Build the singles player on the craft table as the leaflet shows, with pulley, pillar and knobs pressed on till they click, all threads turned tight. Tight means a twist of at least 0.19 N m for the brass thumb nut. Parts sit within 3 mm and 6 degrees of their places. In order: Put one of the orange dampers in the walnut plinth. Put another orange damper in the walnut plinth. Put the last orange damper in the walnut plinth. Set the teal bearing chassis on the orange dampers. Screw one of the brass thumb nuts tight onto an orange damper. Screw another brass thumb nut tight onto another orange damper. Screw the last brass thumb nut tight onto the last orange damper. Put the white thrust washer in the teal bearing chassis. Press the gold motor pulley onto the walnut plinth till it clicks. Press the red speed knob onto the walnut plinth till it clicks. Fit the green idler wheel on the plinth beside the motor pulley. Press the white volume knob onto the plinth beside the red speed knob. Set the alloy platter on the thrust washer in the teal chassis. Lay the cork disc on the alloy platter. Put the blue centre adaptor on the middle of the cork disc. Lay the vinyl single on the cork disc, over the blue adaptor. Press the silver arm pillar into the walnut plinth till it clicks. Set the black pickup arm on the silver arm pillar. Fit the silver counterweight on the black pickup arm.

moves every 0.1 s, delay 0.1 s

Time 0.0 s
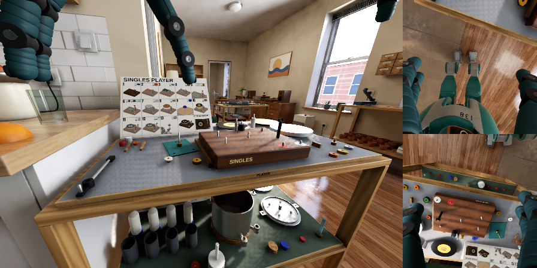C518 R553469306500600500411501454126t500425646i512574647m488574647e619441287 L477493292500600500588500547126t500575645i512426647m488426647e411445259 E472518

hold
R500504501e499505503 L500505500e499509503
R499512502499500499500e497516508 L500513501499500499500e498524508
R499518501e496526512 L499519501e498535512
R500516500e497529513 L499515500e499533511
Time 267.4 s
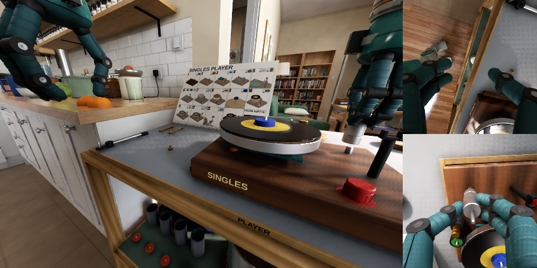C519 R572512310499600500450499414013t500485645i512515646m488515646e627455261 L449499307500600500527500596050t500534645i512467647m488468647e381450276 E500519

R500507500
R500506500
R500504500
hold
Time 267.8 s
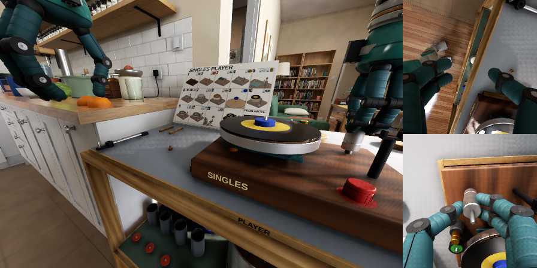C519 R572514310499600499450499414013t500485645i512515646m488515646e627456261 L449499307500600500527500596050t500534645i512467647m488468647e381450276 E500519

hold
R500503500t500526486i500478490m500479490
R500505500t500537474i500468482m500469483
R500507500t500540472i500466481m500467482
R500507501m500467481
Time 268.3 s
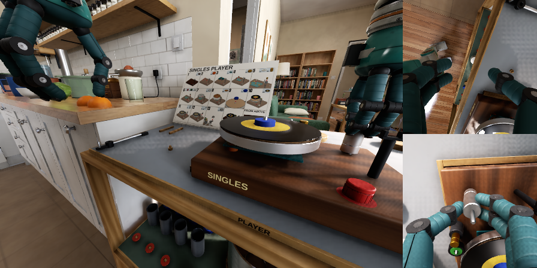C519 R572516310499600499450499414012t500485645i512515646m488515646e627456261 L449499307500600500527500596050t500534645i512467647m488468647e381450277 E500519

R500507500i500466481
R500510500
R500512500
R500514500499500500500
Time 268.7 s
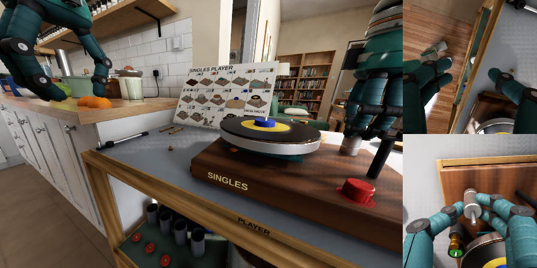C519 R572517311499600500450500414011t500486644i512515646m488515646e628457261 L449499307500600500527500596050t500534645i512467647m488468647e381450277 E500519

R499514500
hold
hold
R499508500
R499502500
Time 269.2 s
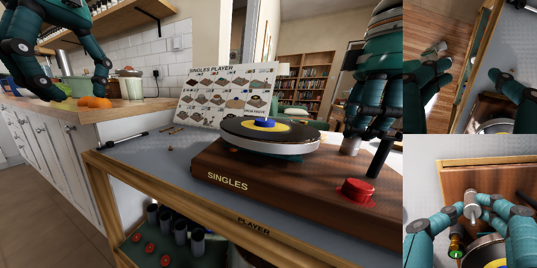C519 R572517311499600500450499414011t500486644i512515645m488514645e628457261 L449499307500600500527500596050t500534645i512467647m488468647e381450277 E500519

R499499500
R499497500e500495500
R499496500
hold
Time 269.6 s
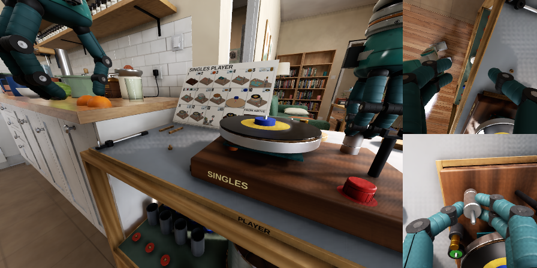C519 R572516310499600499450498414011t500486644i512515646m488514646e627455261 L449498307500600500527500596050t500534645i512467647m488468647e381450277 E500519

hold
hold
Rt500531481i500474488m500474488 L493497498500501500500t500496500i500504500m500504500
R499496500t500512495i500491497m500491497 L484495496500503500500t500488500i500512500m500512500
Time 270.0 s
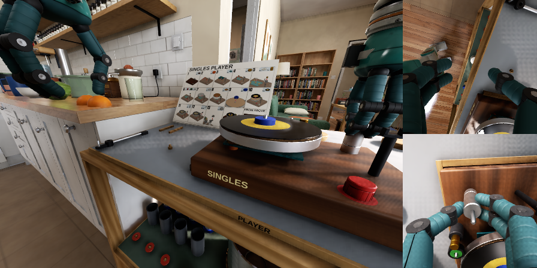C519 R572516310499600499450499414011t500486644i512515646m488514646e627455261 L449498307500600500528500596050t500534645i512467647m488468647e381449277 E500519

Rt500499500i500501500m500501500 L471499493500510500500
R499495500t500498500i500502500m500502500 L460505491500518500500t500496499i500504499m500504499
R499494500t500498499i500503499m500503499 L454508490500523500500t500481493i500515495m500515495
R500494500t500497499i500502499m500504499 L451510490500524500500t500496499i500504499m500504499
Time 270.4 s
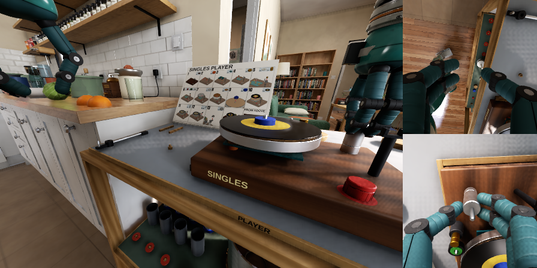C519 R572514310499600499450499414018t500482645i512519647m488517646e627455261 L432498304500600501549499587025t500522644i512479645m488479645e371449262 E500519

R501492497t500495500i500504499m500505500 L451510489500525500500t500482494i500515496m500515496
R501490494500503500500t500495501i500503500m500504501 L452510489500525500500t500506503i500496502m500496502
R501489490500513500500 L452510490500525500500t500507503i500495502m500494502
R501489488499523499500 L452510490500525500500i500492503
